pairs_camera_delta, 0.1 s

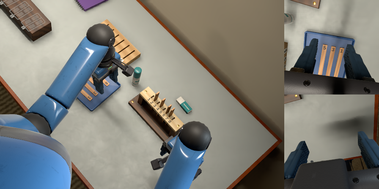R 98 200 1256, -12 44 89, 62 73 -28, 94. L -112 -35 1403, 0 54 84, -68 62 -39, 50. Camera 2132, 12 -44 -89

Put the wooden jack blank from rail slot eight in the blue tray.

R: position x=+0 y=+0 z=+1 | L: position x=+0 y=+2 z=-6 rotation rx=-0.4 ry=-0.2 rz=+0.0
